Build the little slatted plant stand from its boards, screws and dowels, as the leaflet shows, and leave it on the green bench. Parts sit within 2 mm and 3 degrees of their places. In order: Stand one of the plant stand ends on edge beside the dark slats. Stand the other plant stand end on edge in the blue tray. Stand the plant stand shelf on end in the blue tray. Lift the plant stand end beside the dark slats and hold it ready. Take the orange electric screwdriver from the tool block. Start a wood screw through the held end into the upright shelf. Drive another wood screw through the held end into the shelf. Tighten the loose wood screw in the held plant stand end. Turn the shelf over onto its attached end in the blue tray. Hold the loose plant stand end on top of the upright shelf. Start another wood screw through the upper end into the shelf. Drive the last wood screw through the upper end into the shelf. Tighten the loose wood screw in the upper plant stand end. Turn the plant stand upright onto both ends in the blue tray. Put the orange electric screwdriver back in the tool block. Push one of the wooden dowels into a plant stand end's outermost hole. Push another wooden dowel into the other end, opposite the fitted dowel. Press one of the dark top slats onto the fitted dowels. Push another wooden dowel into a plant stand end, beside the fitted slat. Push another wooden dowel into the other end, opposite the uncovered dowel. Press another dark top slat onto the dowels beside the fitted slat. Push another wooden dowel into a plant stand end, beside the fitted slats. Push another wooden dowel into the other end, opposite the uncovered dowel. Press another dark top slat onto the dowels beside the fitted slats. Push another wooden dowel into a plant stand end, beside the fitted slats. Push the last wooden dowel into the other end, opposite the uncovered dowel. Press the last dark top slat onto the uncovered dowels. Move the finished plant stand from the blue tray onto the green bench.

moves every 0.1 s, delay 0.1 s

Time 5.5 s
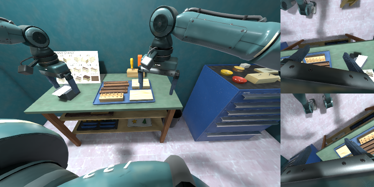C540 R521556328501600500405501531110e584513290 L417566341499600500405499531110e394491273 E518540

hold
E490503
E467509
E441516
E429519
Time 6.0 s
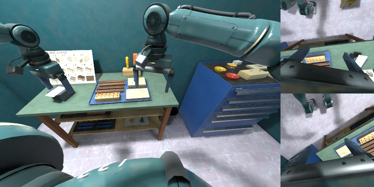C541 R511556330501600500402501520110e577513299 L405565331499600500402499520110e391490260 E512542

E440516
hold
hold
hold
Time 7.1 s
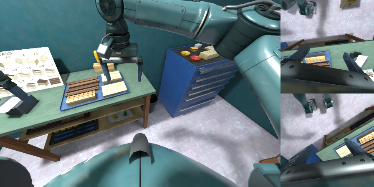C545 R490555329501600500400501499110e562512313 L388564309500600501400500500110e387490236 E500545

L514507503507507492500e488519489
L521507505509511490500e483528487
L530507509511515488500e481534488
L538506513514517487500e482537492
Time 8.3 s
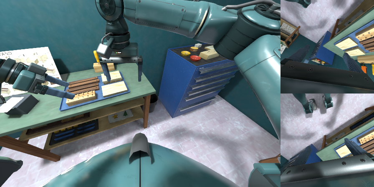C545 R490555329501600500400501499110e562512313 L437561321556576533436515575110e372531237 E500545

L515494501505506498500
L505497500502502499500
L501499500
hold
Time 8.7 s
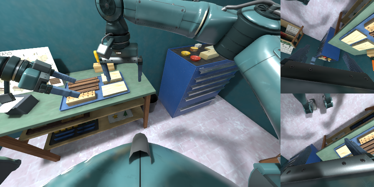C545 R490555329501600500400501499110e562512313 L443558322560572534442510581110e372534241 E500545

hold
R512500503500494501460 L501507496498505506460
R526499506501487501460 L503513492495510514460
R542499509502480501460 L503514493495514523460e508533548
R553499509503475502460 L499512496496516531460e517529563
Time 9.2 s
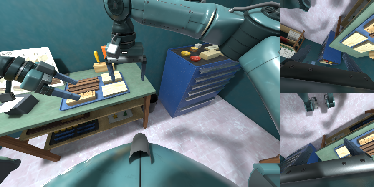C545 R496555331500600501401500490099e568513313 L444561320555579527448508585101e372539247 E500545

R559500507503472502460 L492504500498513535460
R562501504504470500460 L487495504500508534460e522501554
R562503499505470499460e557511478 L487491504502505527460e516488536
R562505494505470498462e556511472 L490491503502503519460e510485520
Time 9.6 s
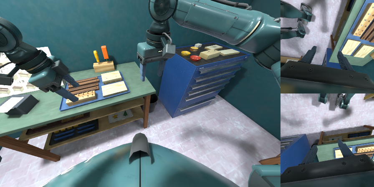C545 R524555334496600506416500446059e599518306 L440562320512598516466489593061e381544275 E500545

R562506489506470497500e553513467 L494495501501501510500e505491509
R560508486506471495500e550514463 Le502497504
R555509482505473493500e543512461 L499500500500500501500
R549508481505475493500 L500500500
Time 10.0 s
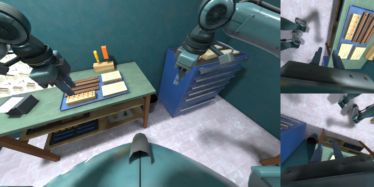C545 R548558330496599512444508418027e616523295 L438561321500599517469484594029e382543277 E500545

R537506485504481494500
R524505489502487496500
R511503494500493498500
hold
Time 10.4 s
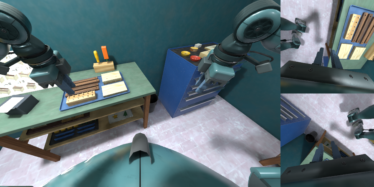C545 R565561323499598518471517406025e629528281 L438561321499599517469484594025e382543277 E500545

hold
hold
B503501502
B510502507
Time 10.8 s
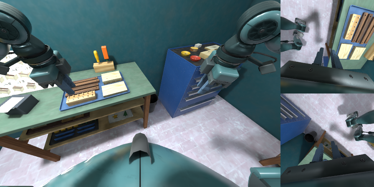C545 R565561323499599517473516405025e630528280 L438561321500599517469484594025e382543277 E500545

R500500501 B521505515
B532507522
B542510529
B549512535
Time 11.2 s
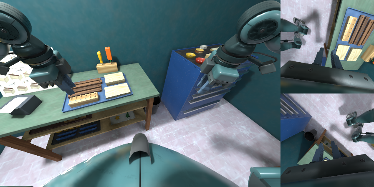C544 R565561323499598517473517405025e629528280 L438560321499599517469483594025e382543278 E500545

B555514539
B560516542
B563516544
B563516544
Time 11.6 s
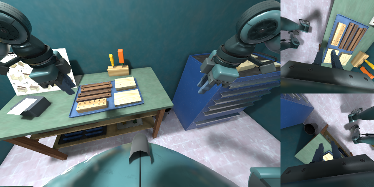C545 R565561323499598517473516405025e629528280 L438560321499599517469484594025e382543277 E500545

B561516544
B557515541
B552513537
B545511532
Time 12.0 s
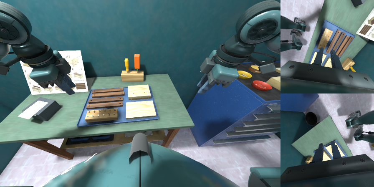C545 R566561323499599517473516405025e630528280 L438561321500599517469484594025e382543277 E500545

B536509526
B527507519
B517504512
hold
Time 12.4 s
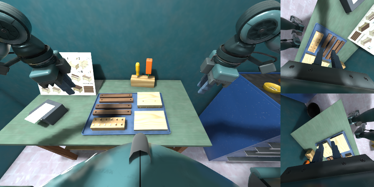C545 R566561323500599517473516405025e629528281 L438561321500599517469484594025e382543277 E500545

hold
hold
hold
hold
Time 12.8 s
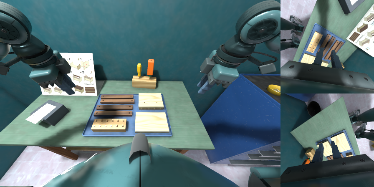C544 R565561323499599517473516405025e629528280 L438561321500599517469484594025e382543278 E500545

hold
L500500500
hold
hold
hold
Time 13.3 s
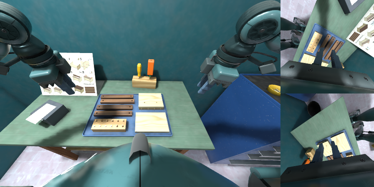C545 R565561323499599517473516405025e630528280 L438561321500599517469484594025e382543277 E500545

R497508507499499500500 L509506506499501500500e503497506
R494516515498497500500 L518514513499503500500e507493512
R491526524497495500500 L528522521498504500500e514491521
R488532530497494499500 L536527526497505501500e523496531
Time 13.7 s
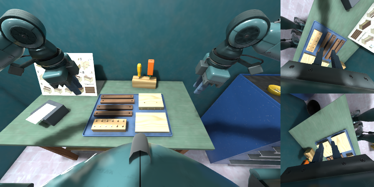C545 R564566327499599515476514404025e628529282 L443565325500599516472485595025e384541280 E500545

R486537534497494499500 L540531529497505501500e531506536
R486539537497493500500 L542533530497505500500e535512535
R485540538497493500500 L543533530497506500500
R485540538497493499500 L544533530497506500500
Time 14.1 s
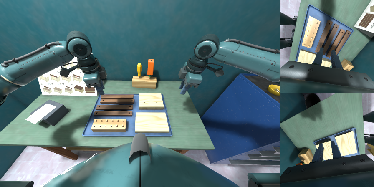C545 R557584344499600508487508401025e618536295 L463580339500600509481491598025e400544298 E500545

R485540537496493499500 L544534530497506500500
R485539537496493500500 L543534531497506500500
R487536534497494500500 L543533530497506500500
R489532530498494499500 L543533530497506500500
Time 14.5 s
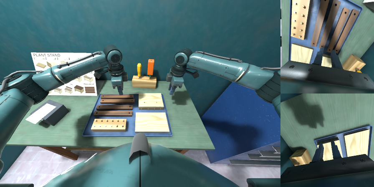C545 R551599358499600502496502400025e607542304 L479593352499600504489495599025e415548307 E500545

R491523523499495499500 L540531528498505500500
R493515515500497500500 L536528525498504499500
R497507508 L528521519498504499500
L519514513
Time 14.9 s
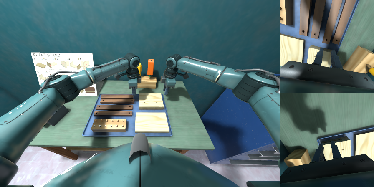C545 R548608366500600500502500400025e596547309 L495606363500600500496500600025e438553313 E500545

L509507506500501500500
R500500500500500500500
R500500500
hold
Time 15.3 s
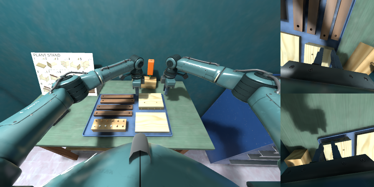C545 R548609367500600500502500400025e596547310 L498609366499600499498501600025e446553314 E500545

R499502500 L500502500
R498510499500501500500e499501500 L498510502
R498518498500502500500 L496518503500501500500
R499521498 L497521502
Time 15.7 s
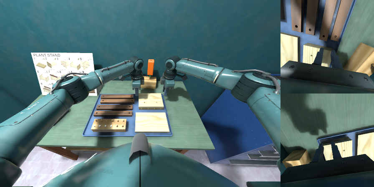C545 R547613366500600500501500400025e595548310 L497613367500600499498501600025e446555314 E500545

R499521499 L499520501
R497516500500500501500 L502516501500500499500
R494511500 L505511500500500498500
R491505500500500502500 L508505500501500498500
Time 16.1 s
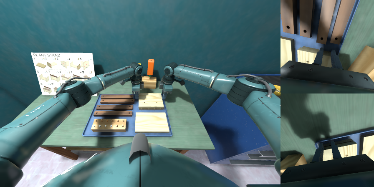C545 R546620366499600500500500400025e593552310 L498620367501600499499501600025e447559313 E500545

R489502500500500503500 L510502500500500497500
R488501500 L511500499500500497500
hold
hold
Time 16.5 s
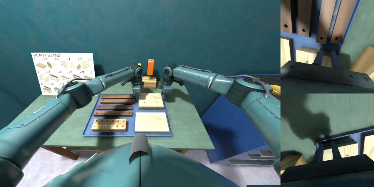C545 R546620367499600499500499400025e593552310 L498620367501600500498500600025e448559313 E500545

R488501499 L512500499
hold
hold
R487494499 L511493499
R485488500502499503500 L509486499502500497500e493492501
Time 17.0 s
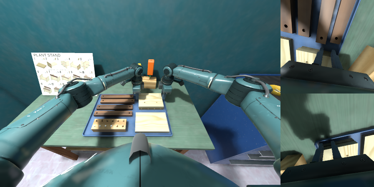C545 R546620367499600499500499400025e593552310 L498620367500600499498501600025e448559313 E500545

R479483501509498504500 L502482498509498497500
R472483502515496505500 L495482496515496497500
R465481503520494505500 L489481495520495497500
R461479504524493505500e507492498 L484480496524495497500
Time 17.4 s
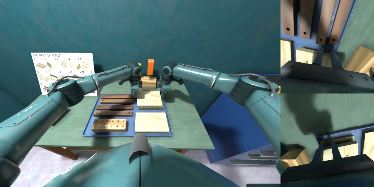C545 R540614368498599515503515401025e596549309 L493614367498599515495485599025e433556312 E500545

R455479503525492506500 L479479495526494498500
R451480503525490507500 L474480494526493499500
R445482504524489508500 L469481493525492501500
R440483504524488509500 L465483493524491502500
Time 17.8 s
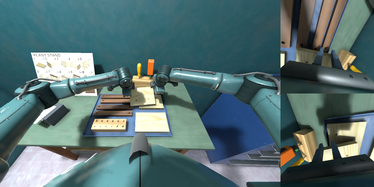C545 R528607370492589546511546412025e597548309 L481607365493588546487453587025e418555307 E500545

R438483504524487509500 L464484493524492502500
R438484503523487509500 L464485493524492502500e473501482
R439486503523487510500 L465487494524492504500e479502484
R441489502523487512500 L467490495524493506500e484506485
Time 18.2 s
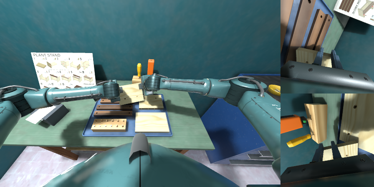C545 R507601374477566571518575436025e589553311 L461601361477566572481425563025e404555299 E500545

R443492501523487513500 L469493495524493507500e488509487
R444493500523487513500 L469494495524494508500e491508489
R445493499522488513500 L471495496523494508500
R449494498520488512500e469533490 L474495496521495508500
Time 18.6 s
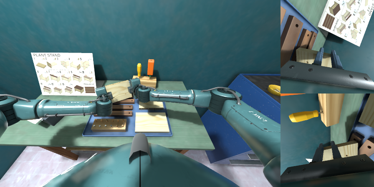C545 R487599377459534584514594469025e580565310 L444598358459533585487406531025e398558292 E500545

R458495495516490510500e473525491 L482496497516497506500
R467496494511492507500 L490497499512499504500
R477497493505493505500 L498497501507500502500
L504498502
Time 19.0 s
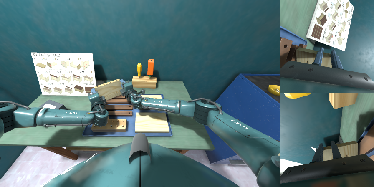C545 R473597379448508585504600494025e570576306 L432597356449507586497400507025e396561289 E500545

hold
hold
R489501490 L508501501501504498488
R489504489 L508504500
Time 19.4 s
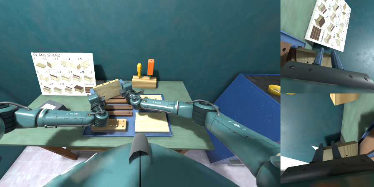C545 R472597379447506585503600495025e569577305 L431597356448505585498400505025e396562289 E500545

R489505490 L508504501501503499500
R490505491 L508502503
R491503492500497500500 L507500503
R492501494 L506499502501502498500
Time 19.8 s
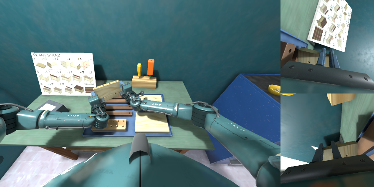C545 R472599379447505585501600495025e568579304 L431600355448505585498400505013e396563289 E500545

R496501497500498500500 L501498500501501498500
R501501500499500500500 L496498497501500499500
R506501503 L492499495
R512500507 L490499493
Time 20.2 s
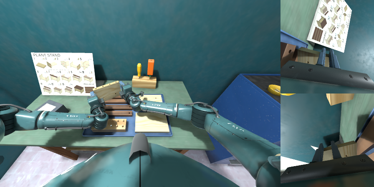C545 R473600379447506585501600494025e569579304 L429599354447505585497400505013e395563287 E500545

R516502504495501498500 L495496486498501499500
R520503500489503497500 L504494477495501498500
R529506497483505495500 L524495473486504496500e500495502
R539509496477507493500 L543497474477507494500e510496512
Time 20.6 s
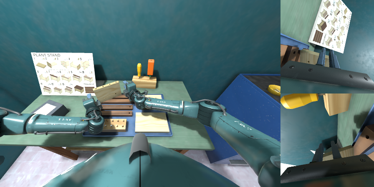C545 R480601380451517585504598483025e574576305 L430598346449512585495401511013e392562284 E500545

R546511494472508492500 L554501481471508493500e517498520
R550512492469509491500 L556506487468509492500e523499524
R552512492469509491500 L556509491467510491500e526499524
R552511491469509491500 L556509494467510491500e528498524
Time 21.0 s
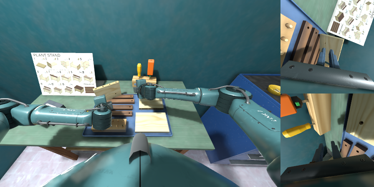C545 R501606377466557575511582443025e587561309 L453599339464554576487417554013e398561292 E500545

R552510490469509491500 L555509495466510491500
R552510489468510491500 L554509495466510491500
R552508489468510491500 L550510503468510491500
R550507489469509491500 L543510516471509491500
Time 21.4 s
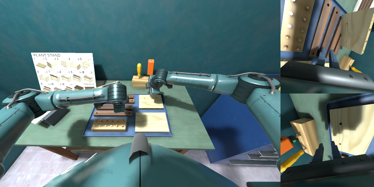C545 R523610372484588544510546412025e595548310 L477603338483589543489455589013e412561302 E500545

R544506489473508493500 L531512534477507493500
R537504491477507494500 L520513547483505495500
R528503493483505495500 L514513550487504496500
R519502495488503496500 L511512547489504497500
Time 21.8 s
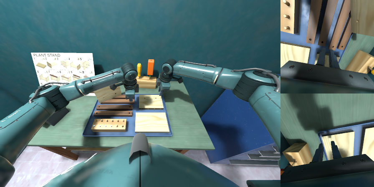C545 R541612368497600509502509400025e595546310 L490608354495599512495487599013e427560309 E500545

R512501497493502497500 L507510539491503498500
R505500499497501499500 L504507529494502498500
Re499496501 L502505517
L499503507500500500500
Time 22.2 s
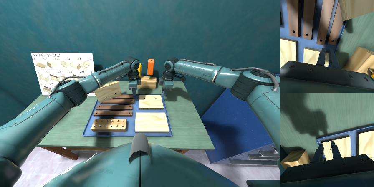C545 R545612367499600500500500400025e594546310 L493612368500600499499501600013e443558313 E500545

R500500500 L498501502
hold
L499500500501500501512
R502506500 L503506499
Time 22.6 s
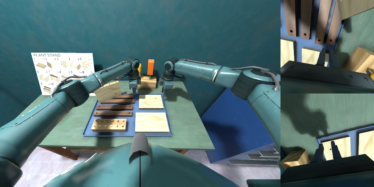C545 R545613367500600500500500400025e594545311 L493612369500600500499500600018e445557313 E500545

R505515501 L509515496500500500500
R505521501 L511521495
R503521500500499500500 L508523496
R499517500 L506520498
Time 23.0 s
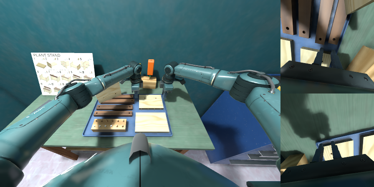C545 R547619367500600500500500400025e594547310 L497619368500600500499500600025e447560312 E500545

R496513500500500501500 L506515499500500499500
R493507500500500502500 L508509499500500498500
R490502500500500503500 L510504500500500497500
R488501500 L512502500500500497500
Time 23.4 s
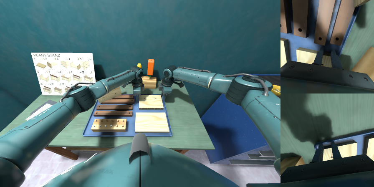C545 R546624367498600499500499400025e592551311 L498625368501600500498500600025e450563311 E500545

L512501499
hold
hold
R488494500 L512494498
R488487499502500503500 L512488498502500497500
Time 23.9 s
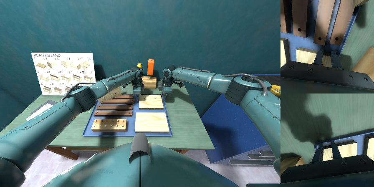C545 R546624367499600499500499400025e592551311 L498625368500600499498501600025e451563312 E500545

R488483498508500504500 L511483498507500496500
R488484496514500504500 L511483496514500496500e476498501
R487483495519499504500e525488489 L510482495520500497500
R487480493523499504500 L510479494523501497500
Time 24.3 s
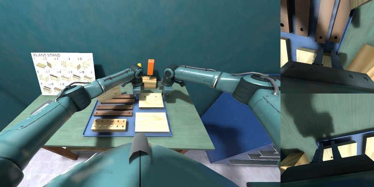C545 R546618366500599514500514401025e600546307 L498619367500599514498486599025e440562311 E500545

R487479491525499504500 L510478492525501496500
R487481490525498504500 L509480491525501496500
R486483490525498503500 L509482491525501496500
R486484490525498503500 L509482491526502496500
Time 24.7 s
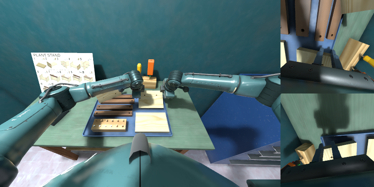C545 R546611364499589545500545411025e609544302 L498612365499590544499456590025e431562309 E500545

R486485489525497504500 L508483490526502496500
R486487488525496504500 L508484489526502496500
R487489488525496503500 L509486489526502496500
R487490488525497503500e500518495 L509488489526502497500
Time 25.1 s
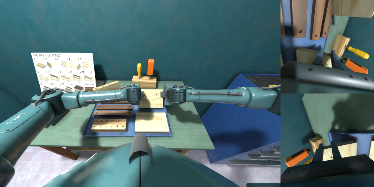C545 R544605360499562578500578438025e615551296 L497605361499563578500422563025e424566306 E500545

R486493489525496502500 L508490490526503497500
R486494490525496502500 L508492490526503497500
R487496489524496502500 L508493490525503497500
R487496490523496502500 L509493490523503497500e508511497
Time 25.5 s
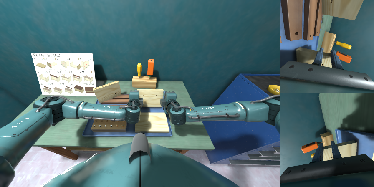C545 R544602356500529596500596471025e613561294 L496603358499529596501404529025e424572302 E500545

R487497492518495502500 L509494492518503497500
R488498494512495501500 L510496494512504498500
R488498495506495501500 L510496495507504498500
hold
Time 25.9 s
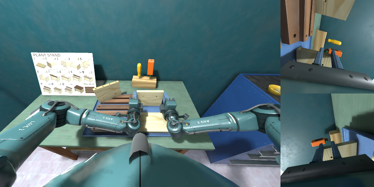C545 R543602354499507600500600493025e611566293 L496602356499508600501400508025e426574302 E500545

hold
R489499498500496501500 L511497498
hold
R489499498500496501515 L511498498500503498515
R488504499 L511503498
R488508499 L510507498
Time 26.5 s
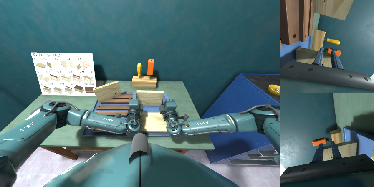C545 R543602353499505600500600495030e611567293 L496602356498506600501400506032e426575301 E500545

R489506498 L510505498
R491505498 L508505498
R496502500499498501500e500497502 L503503498499502498500
R502501499499500501500 L497502499499500498500
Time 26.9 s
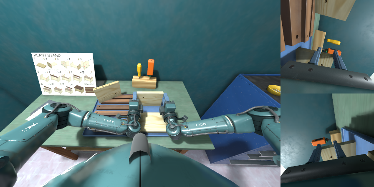C545 R543604353499504600500600496040e610568293 L496603356499505600501400505040e426576301 E500545

R508501500 L492501500
R512500501498499500500 L489499501499500499500
R509497501493499500500 L492496500493500500500
R506495500488500500500 L497493500486500500500e491487504
